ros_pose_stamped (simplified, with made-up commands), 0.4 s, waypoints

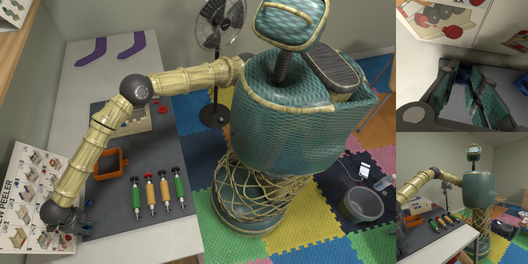R 876 235 34, 0 0 -100, -11 -99 0, 23. Base. Camera 434 568 1012, -9 -58 -81, -98 20 -4
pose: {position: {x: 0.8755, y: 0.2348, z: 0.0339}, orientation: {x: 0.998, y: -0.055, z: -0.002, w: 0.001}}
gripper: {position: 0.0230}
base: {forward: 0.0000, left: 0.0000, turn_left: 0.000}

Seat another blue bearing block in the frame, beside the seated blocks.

pose: {position: {x: 0.8725, y: 0.2272, z: 0.0512}, orientation: {x: 0.998, y: -0.055, z: -0.002, w: 0.000}}
gripper: {position: 0.0118}
